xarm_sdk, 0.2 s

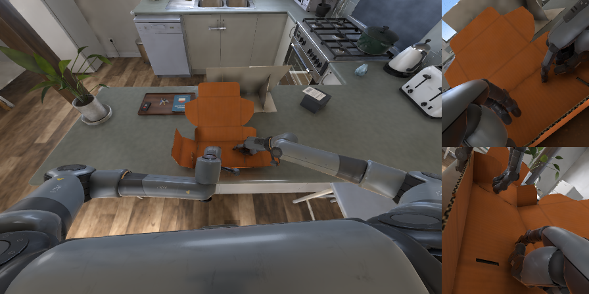R 492 -158 -3, 11 18 -98, 51 84 21, 0, tips 35 77 94, 30 110 120, 6 40 65, -13 37 59. L 417 -4 59, 5 -1 -100, -100 7 -6, 51, tips 17 -10 124, 26 -78 125, 6 -77 125, -15 -78 121. Base. Head -4 57. Camera 117 -5 650, 54 -4 -84, -7 -100 0
right.set_servo_cartesian([492.0, -158.0, -2.7, 167.8, -0.1, 148.8])
right.set_gripper_position(0)
right.move_thumb(34.7, 77.4, 94.3)
right.move_index(29.5, 110.2, 120.4)
right.move_middle(5.6, 40.2, 64.9)
right.move_ring(-13.0, 37.1, 59.5)
left.set_servo_cartesian([416.9, -4.3, 59.0, -176.8, -0.3, -94.1])
left.set_gripper_position(449)
left.move_thumb(16.8, -10.3, 123.8)
left.move_index(26.4, -77.9, 124.9)
left.move_middle(5.6, -77.2, 124.6)
left.move_ring(-15.3, -77.6, 121.3)
base.move(0.0, 0.0, 0.0)
head.move(-3.8, 57.3)

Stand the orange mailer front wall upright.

right.set_servo_cartesian([489.7, -161.2, -13.1, 170.4, -0.2, 149.0])
right.move_index(28.4, 98.5, 124.5)
right.move_middle(5.6, 40.1, 65.1)
right.move_ring(-12.8, 37.2, 59.4)
left.set_servo_cartesian([422.3, -3.7, 60.8, -179.8, -0.2, -92.5])
left.set_gripper_position(418)
left.move_thumb(16.9, -9.7, 123.9)
left.move_index(26.4, -72.8, 124.9)
left.move_middle(5.6, -72.2, 124.6)
left.move_ring(-15.3, -72.6, 121.3)
